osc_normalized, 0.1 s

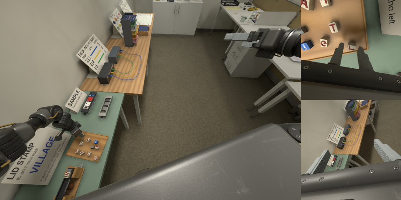R 420 -454 639, 91 18 -36, 4 -93 -37, 110. L 559 352 49, -1 0 -100, 82 57 -1, 34. Camera 121 -24 844, 57 -19 -80, -32 -95 0

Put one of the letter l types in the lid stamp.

[0.000, 0.000, 0.000, 0.000, 0.000, 0.000, -1.00, 0.002, 0.002, 0.000, 0.000, 0.000, 0.000, 0.38]
